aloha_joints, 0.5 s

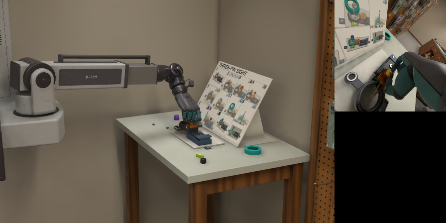R joints -16 84 122 -37 -85 93, 669 65 59, 0 0 -100, 29 -96 0, 3, tips 16 31 105, 18 64 105, 7 33 70, -8 29 64, -17 31 56. Torso joints 704. Base. Camera -84 -1946 733, 30 91 -28, 95 -31 0
[-0.281, 1.463, 0.122, -0.646, -1.482, 1.627, 0.03, 0.016, 0.031, 0.105, 0.018, 0.064, 0.105, 0.007, 0.033, 0.070, -0.008, 0.029, 0.064, -0.017, 0.031, 0.056, 0.704, 0.000, 0.000, 0.000]

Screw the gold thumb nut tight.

[-0.281, 1.463, 0.121, -0.649, -1.481, 1.627, 0.00, 0.022, 0.050, 0.092, 0.022, 0.046, 0.094, 0.007, 0.033, 0.070, -0.008, 0.029, 0.063, -0.016, 0.031, 0.057, 0.704, 0.000, 0.000, 0.000]
